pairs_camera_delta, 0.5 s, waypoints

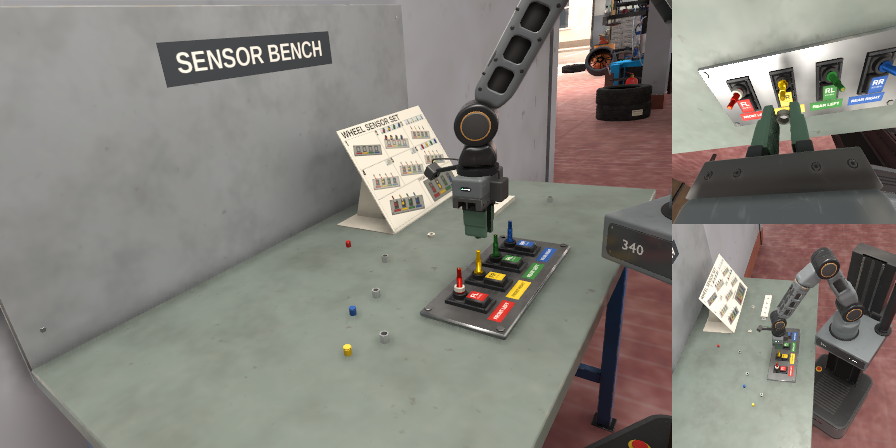R 259 6 804, 13 93 35, 64 -35 69, 16. Base. Camera 435, -13 -93 -34

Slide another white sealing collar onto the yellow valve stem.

position x=+2 y=+22 z=+10 grip=-16 | base forward=+0 left=+0 turn_left=+0.0
